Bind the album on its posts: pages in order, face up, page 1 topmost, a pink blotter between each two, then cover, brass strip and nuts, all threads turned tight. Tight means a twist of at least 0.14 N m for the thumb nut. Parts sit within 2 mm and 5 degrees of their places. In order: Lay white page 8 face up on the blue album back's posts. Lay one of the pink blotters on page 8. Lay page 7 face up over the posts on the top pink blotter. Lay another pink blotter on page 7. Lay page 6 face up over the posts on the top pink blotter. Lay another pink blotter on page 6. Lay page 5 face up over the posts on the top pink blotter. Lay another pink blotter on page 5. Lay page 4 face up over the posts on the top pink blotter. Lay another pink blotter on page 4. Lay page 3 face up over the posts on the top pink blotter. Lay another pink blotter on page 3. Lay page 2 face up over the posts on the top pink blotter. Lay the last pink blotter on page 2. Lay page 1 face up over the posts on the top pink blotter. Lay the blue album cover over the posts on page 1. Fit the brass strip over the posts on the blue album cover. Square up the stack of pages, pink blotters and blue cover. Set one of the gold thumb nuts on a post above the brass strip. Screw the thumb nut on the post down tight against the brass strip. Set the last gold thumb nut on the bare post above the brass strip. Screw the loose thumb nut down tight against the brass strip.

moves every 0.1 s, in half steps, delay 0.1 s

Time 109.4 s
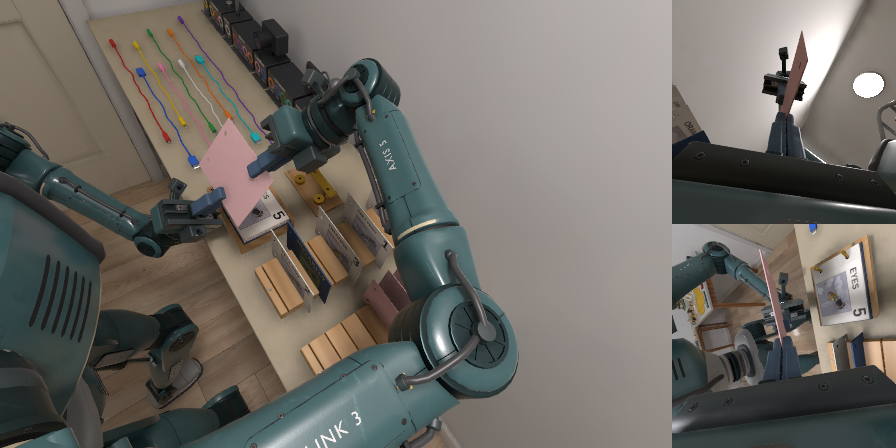C558 R480605332431572493563564544001e533571261 L469617330569428507437436457000e366627349

hold
hold
hold
hold
hold
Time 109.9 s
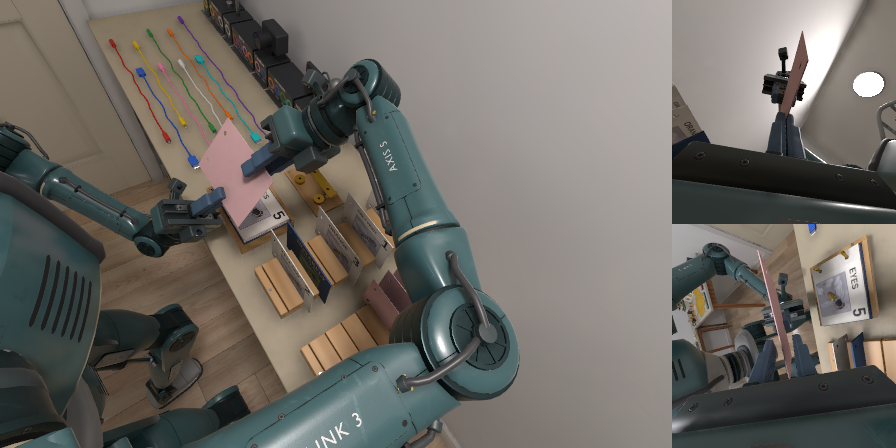C558 R480605332431572494563564543026e533571261 L469617330569428507437436456000e366627349

R509492501 L497506501499500502500
R527474502 L490516501498500503500
R529468502 L489524503492500509500e489494503
R518480502 L497524505488500516500
R508492503 L505524510485500521500
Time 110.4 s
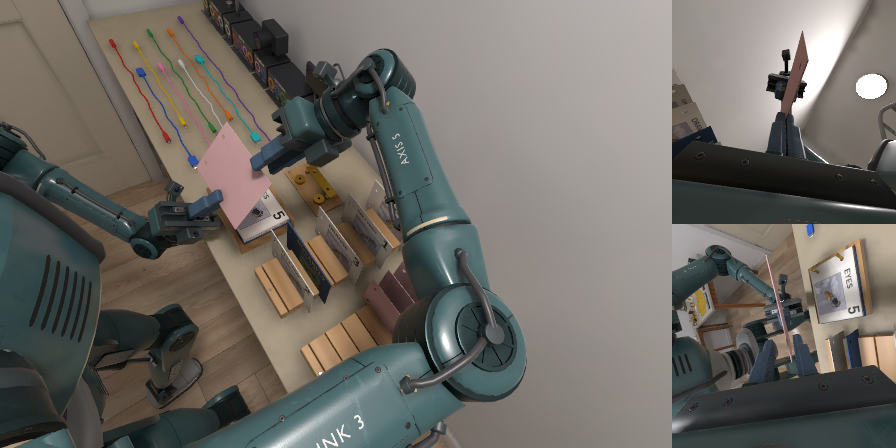C558 R484601332431572494563565543026e534569261 L468620330571430509439433458000e365626349

L507526511480500525500
R497502501 L508528510479502527500
R492506502501500498500 L508528510479502527500
R480518506500498496500 L507528511479500527500
R461534514503498492500 L505530510480500525500
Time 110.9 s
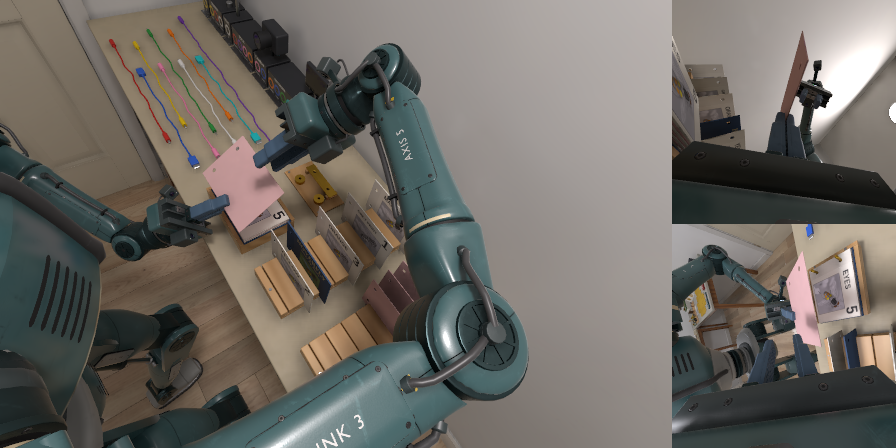C558 R484601332431572494563564544026e533569261 L470627333585451519457414473000e359624349

R445546520504498490500 L505530510480502525500e484488507
R434556523503498488500 L507530511479502527500e486486508
R430560525504498486500 L507530511479500527500e486488503
R430560525506498487500 L504530509479500527500
R431558523506498487500 L503526507483502524500
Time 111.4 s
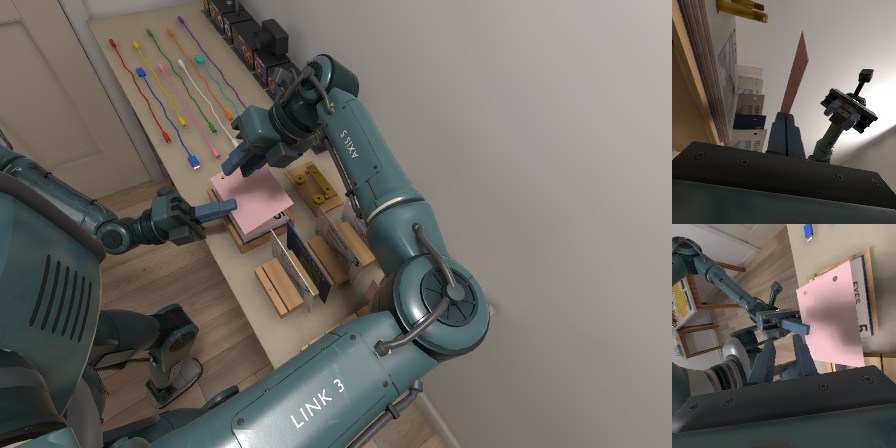C558 R469614338439579495568556547026e528572269 L472636336594478525479402493000e354621350

R436554524505498489500 L503522507485502521500
R448544520504498490500 L501516506489500514500
R464530513503500492500 L501508503494500506500
R481516507 L502504501498500503500
R493506503
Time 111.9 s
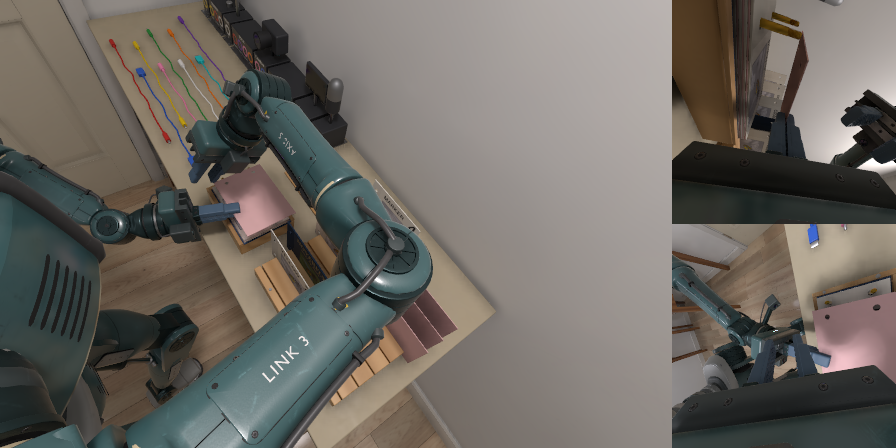C558 R454627343447585496572548550026e519575279 L472641337597497525495400506000e352619350

hold
hold
hold
R514500499501498503500 L495500504
R533500497503496507500 L492500509
R558498494505494515500 L491500515
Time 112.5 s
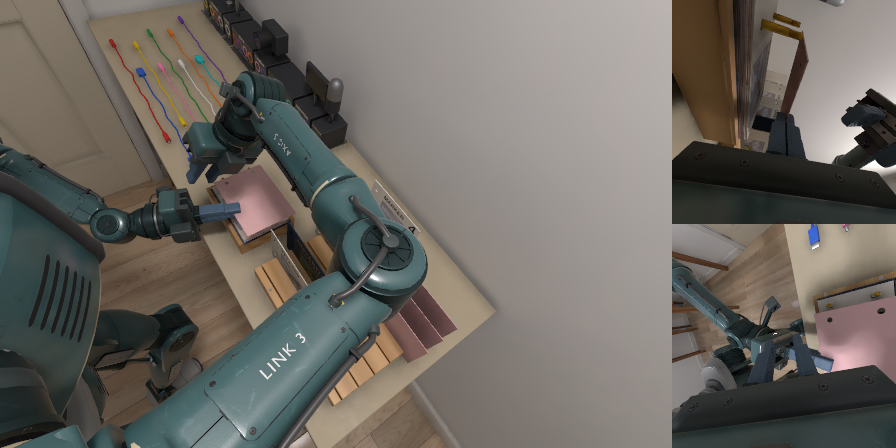C558 R454627343447584497572548550026e519576279 L472641338597498525496400506000e352619350

R578496492506492520500 L491502515
R592496491509490524500 L489506514
R597494492508490526500 L490508513500502500500
R599494493508490526500 L493512507
R597496492509492524500 L499514502
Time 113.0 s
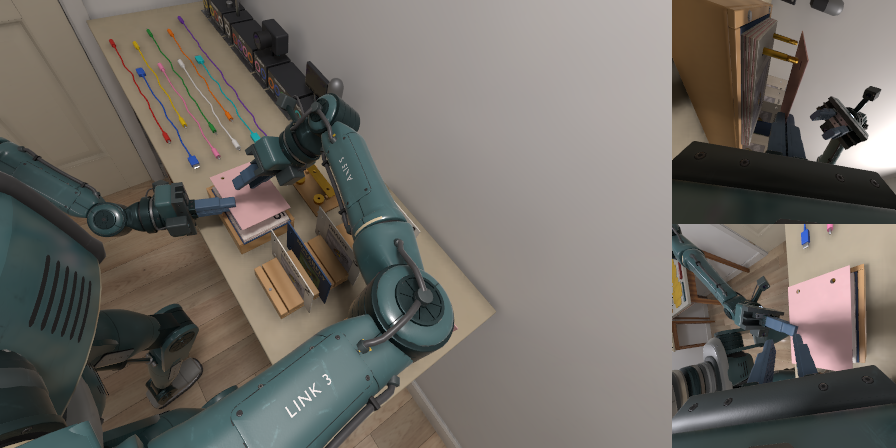C558 R476626342432573497558557559026e526582269 L469642342597498525496400506000e350615352

R600500491509496515500 L500510500
R600502494509500505500 L500504500
R602506495509504494500
R604510496511506483500
R602514495511508474500
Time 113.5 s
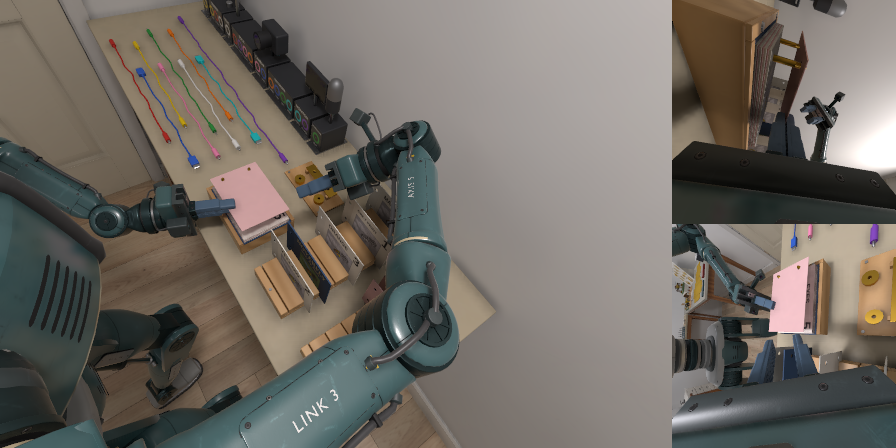C558 R503626340425566501551557565026e528583266 L469644342597498525496400506000e350616352

R596516496510512469500
R591516497509514466500
R584516498510512464500
R583514499509510463500
R583514499508510465500
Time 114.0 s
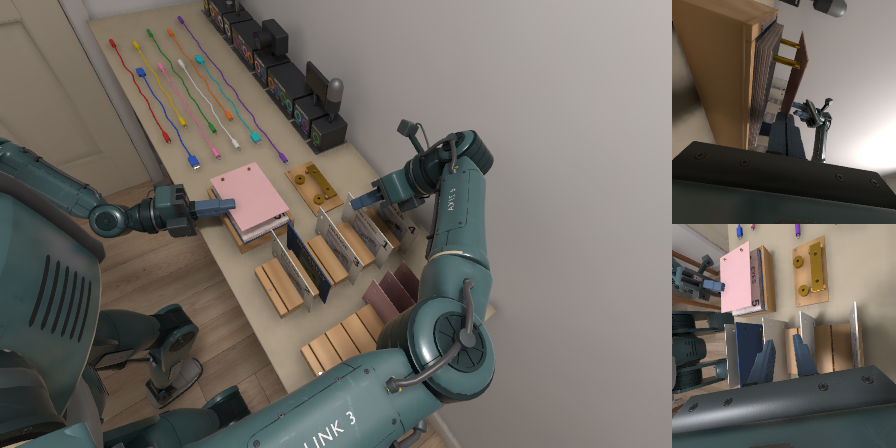C558 R530630339447583516570532563026e533578260 L469644342597498525496400506000e350616352

R584514498508512465500
R582512497509510466500
R566510496507508474500
R543506498505506484500
R522502499504502490500
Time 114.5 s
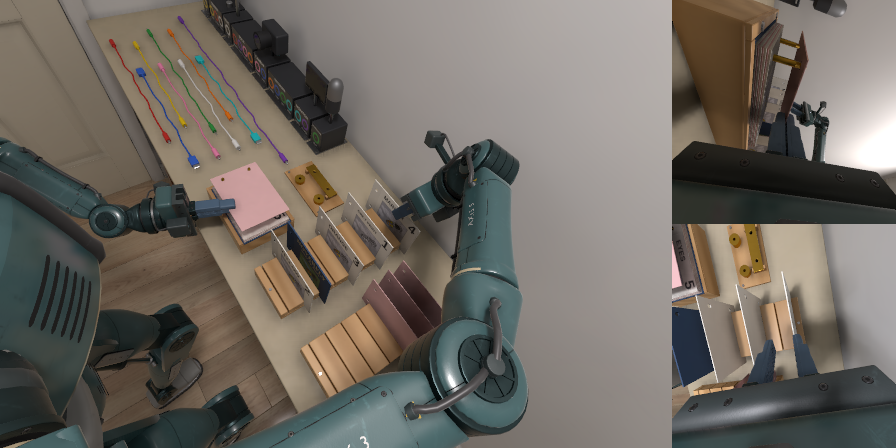C558 R551634339477594527582504558026e536575255 L469644342597498525496400506000e350616352

R507500500500500496500
hold
hold
R498508499 L500504500
R498518499 L500508500
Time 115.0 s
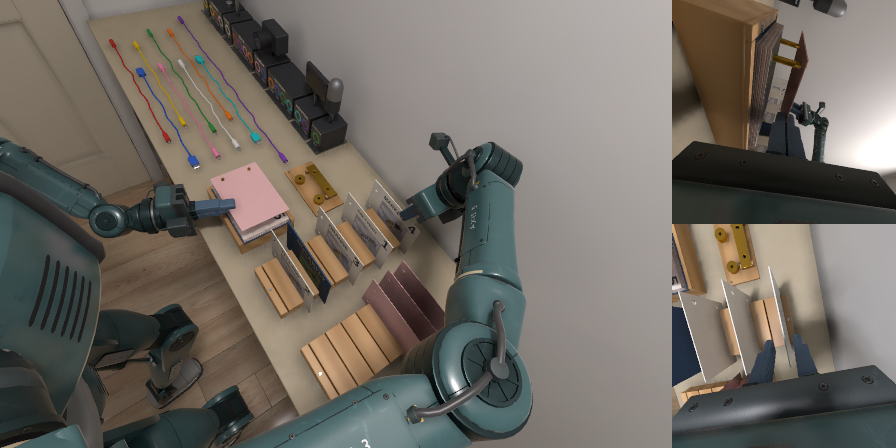C558 R554634339481594528582500557026e536575254 L469644342597498525496400506000e350616352

R500532500 L500512500
R500542500 L500512500
R500536500 L500512500
R500522500 L500510500
R500512500 L500506500
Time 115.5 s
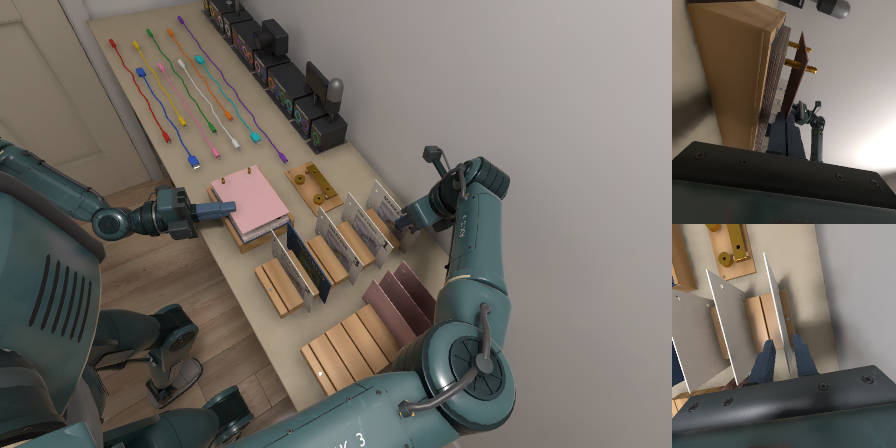C558 R554642339481594528582500557026e535579255 L469647342597498525496400506000e351617352

hold
hold
R500498500500500500474 L500500500500500500510
L500500500500500500508
hold
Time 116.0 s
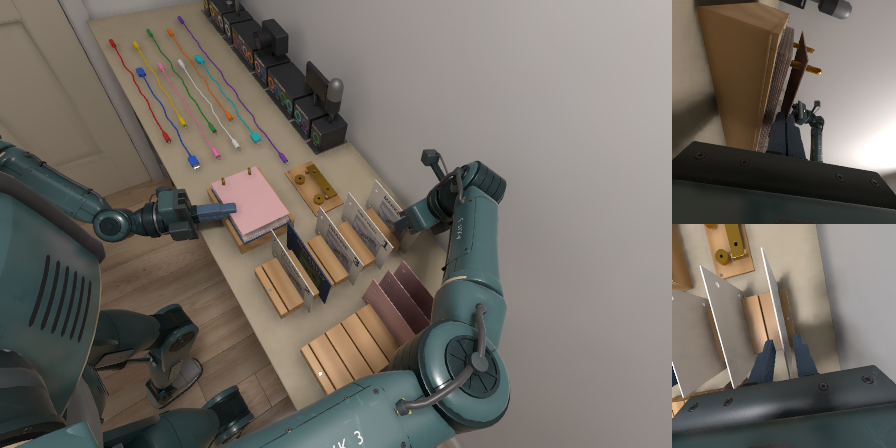C558 R554644339481594528582500557018e535579255 L469648342597498525496400506006e351617352

hold
hold
hold
hold
hold
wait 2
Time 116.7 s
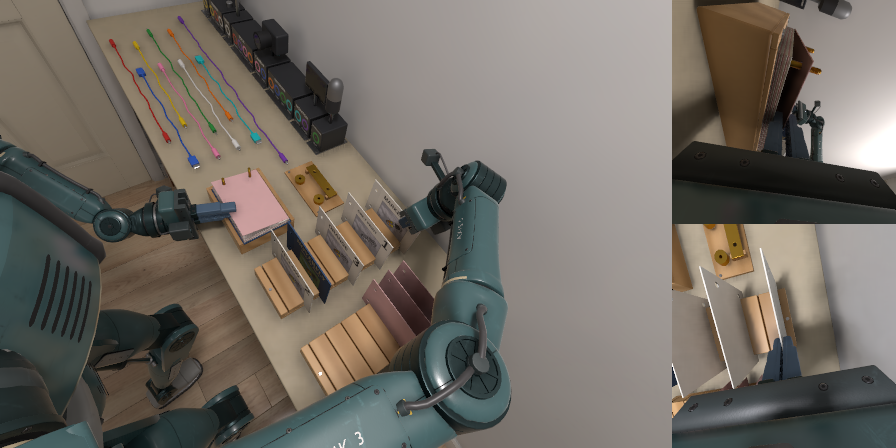C558 R554643339481594528582500557001e535579255 L469648342597498525496400506007e351617352

R497500498
hold
hold
R498486499 L501500491
R498468499 L502500482
R498438499 L503498469
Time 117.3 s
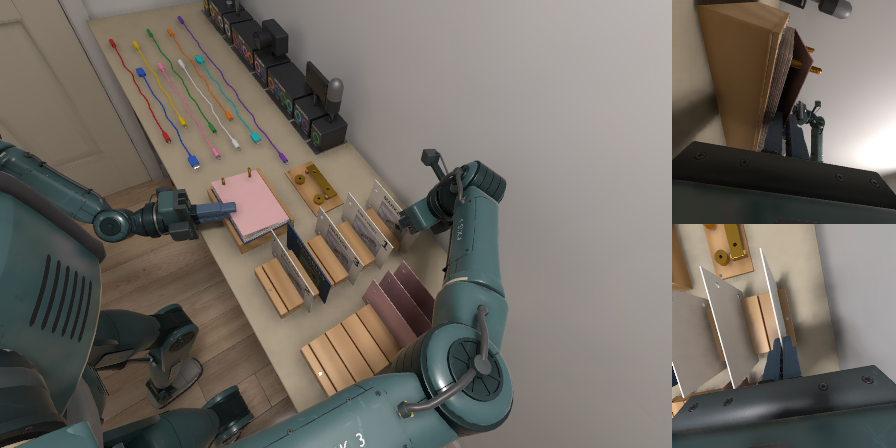C558 R554643339481594528583499556001e535579255 L469648341597498525496400506007e351617351

R498416499 L503498457500498500500
R498402499 L504498455501498498500
R498400499 L504498460502500497500
R491406499498500503500e504450500 L500492474505500491500
R477418500496500507500e498456499 L496482488511500486500
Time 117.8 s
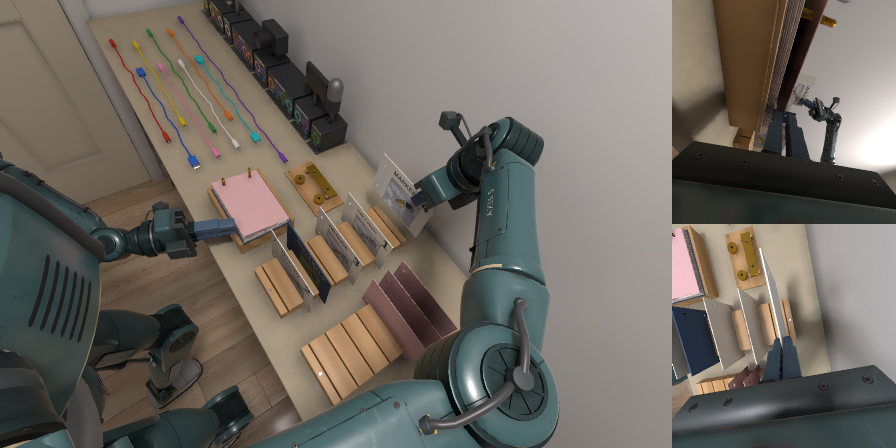C558 R554620339481594528582500557001e538568253 L470648331597496526495400505007e352622345

R449444499493500512500e498474499 L494474499517500480500
R423472495489500517500e500486500 L492470502520498475519
R404490492486500522500 L490468501522498471500
R395496491484500526500 L488466500522498471500
R392498492484500526500 L488466500522500471500e518502509
